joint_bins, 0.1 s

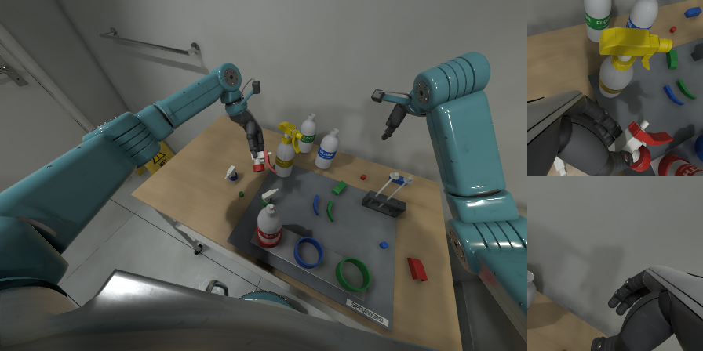R joints 58 23 -28 98 11 -103 44, 606 -253 1086, 13 -3 -99, 91 -39 13, 44, tips 16 17 124, 21 77 125, 4 77 125. L joints 77 22 -63 58 91 -96 36, 508 112 1007, -75 -31 -58, -65 23 72, 13, tips 15 -31 124, 20 -60 125, 4 -59 125. Torso joints 347. Base. Camera 129 15 1397, 61 12 -78, 20 -98 0

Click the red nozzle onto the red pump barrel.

133 125 128 111 123 129 132 117 128 128 128 128 128 128 128 128 128 128 128 128 128 128 128 128 0 128 128 128 128 128 128 128 128 128 128 128 128 128
